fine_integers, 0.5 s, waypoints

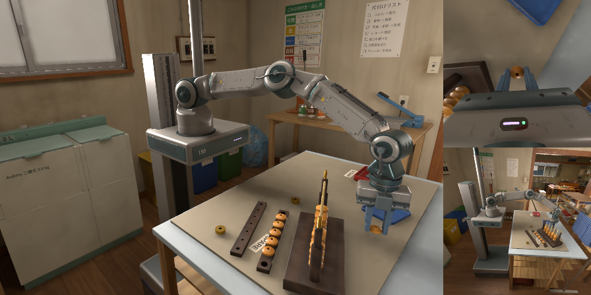R 755 19 46, 0 -1 -100, 93 38 0, 29. Base. Camera 901 -669 489, -68 66 -33, 70 71 -4
75507,1885,4603,17494,26050,-102,2874,0,0,0

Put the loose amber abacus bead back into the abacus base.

72720,-3332,17066,17491,26051,-106,1086,1,0,-4
